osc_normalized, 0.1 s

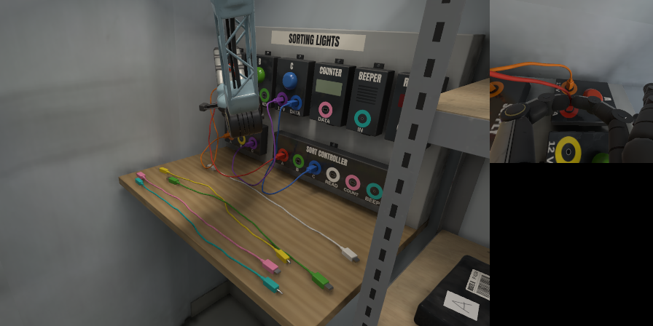R 862 321 245, 45 89 8, -9 -4 100, 2, tips 0 -15 157, 30 124 157, 0 10 159, -30 125 157. Camera 255 -535 447, 57 71 -40, 79 -62 3

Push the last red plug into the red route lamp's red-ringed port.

[0.017, 0.000, 0.000, 0.000, 0.000, 0.000, 1.00, 0.000, -0.016, 0.018, 0.000, 0.033, -0.026, 0.000, 0.053, 0.028, 0.000, 0.030, -0.027]
